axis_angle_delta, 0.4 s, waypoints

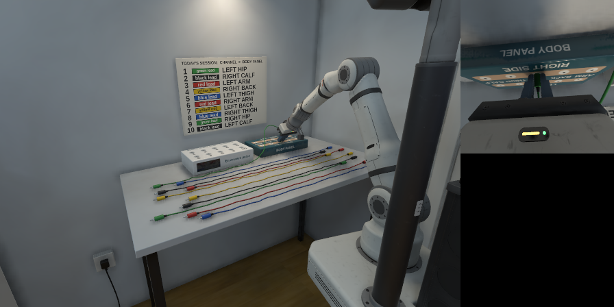R 754 16 67, 66 13 -74, -20 98 0, 13. Base. Camera -399 573 427, 92 -22 -32, -24 -97 -4

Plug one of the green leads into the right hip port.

position: -0.1 0.0 0.3; rotation: -0.09 0.99 0.10 1.4; gripper: 0.0
base: 0.0 0.0 0.0
